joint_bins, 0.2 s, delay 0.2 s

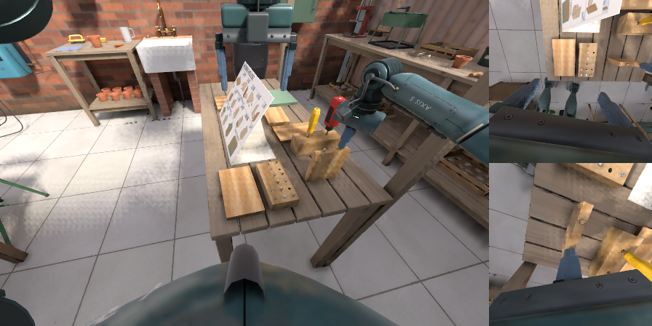R joints 80 46 -70 76 -100 99 73, 555 -313 157, 4 2 -100, 71 70 4, 0. L joints 125 1 -104 59 -53 98 -124, 484 -19 367, 0 0 -100, 0 -100 0, 110. Torso joints 349. Base. Head 0 44. Camera 111 0 501, 72 0 -69, 0 -100 0

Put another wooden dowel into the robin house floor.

132 127 129 127 129 133 128 0 128 128 128 128 128 128 128 255 128 128 128 128 128 128
